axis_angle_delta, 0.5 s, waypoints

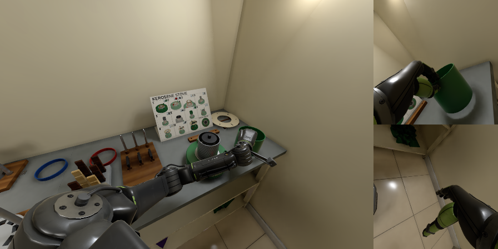R 225 -326 510, -10 -20 -97, 99 7 -12, 96, tips 15 -12 123, 21 106 124, 4 106 125, -13 107 122, -28 104 102. L 686 48 989, 66 3 -75, -75 -3 -66, 1, tips 15 -40 123, 24 -56 125, 5 -56 125, -9 -40 58, -21 -39 53. Base. Head 34 35. Camera 96 48 1437, 68 46 -57, 56 -83 0

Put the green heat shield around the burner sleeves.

right position: -0.1 0.1 0.1; rotation: -0.65 -0.76 0.00 0.2; thumb: 0.0 0.0 0.0; index: 0.0 0.0 0.0; ring: 0.0 0.0 0.0
left position: -2.8 4.4 12.0; rotation: -0.02 -0.07 -1.00 13.9; gripper: 0.0; thumb: 0.3 -1.9 -0.8; index: -0.3 1.0 -0.4; middle: 0.0 1.1 -0.5; ring: -0.1 -0.2 -0.2; little: 0.0 -0.1 -0.1
base: -0.1 0.0 0.0
